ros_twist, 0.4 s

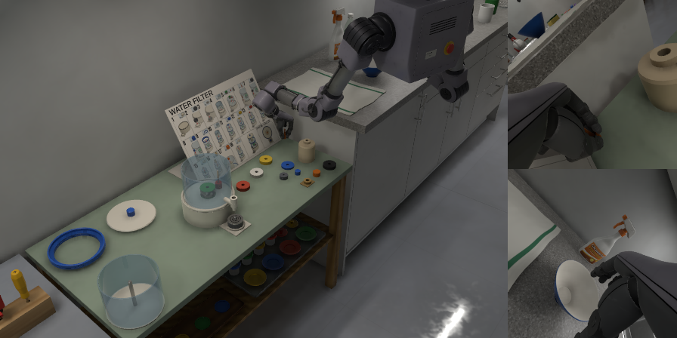R 443 -351 315, 19 -25 -95, 98 7 18, 96, tips 15 -12 123, 26 105 124, 5 106 125, -16 106 122, -40 102 103. L 481 203 56, 0 0 -100, -1 100 0, 5, tips 15 -37 124, 21 -55 126, 5 -58 126, -12 -41 57, -28 -39 52. Base. Camera -1105 1380 1245, 69 -44 -57, -55 -83 -3

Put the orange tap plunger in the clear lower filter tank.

right_twist: {linear: {x: 0.000, y: 0.000, z: 0.000}, angular: {x: 0.00, y: 0.00, z: 0.00}}
right_gripper: {position: 0.096}
right_thumb: {thumb_x: 0.000, thumb_y: 0.000, thumb_z: 0.000}
right_index: {index_x: 0.000, index_y: 0.000, index_z: 0.000}
right_middle: {middle_x: 0.000, middle_y: 0.000, middle_z: 0.000}
right_ring: {ring_x: 0.000, ring_y: 0.000, ring_z: 0.000}
right_little: {little_x: 0.000, little_y: 0.000, little_z: 0.000}
left_twist: {linear: {x: 0.002, y: 0.000, z: 0.048}, angular: {x: 0.00, y: 0.00, z: 0.00}}
left_gripper: {position: 0.000}
left_thumb: {thumb_x: 0.000, thumb_y: -0.003, thumb_z: 0.000}
left_index: {index_x: 0.000, index_y: 0.003, index_z: -0.001}
left_middle: {middle_x: 0.000, middle_y: 0.002, middle_z: -0.002}
left_ring: {ring_x: -0.001, ring_y: -0.004, ring_z: -0.003}
left_little: {little_x: 0.000, little_y: 0.000, little_z: 0.000}
cmd_vel: {linear: {x: 0.000, y: 0.000}, angular: {z: 0.000}}
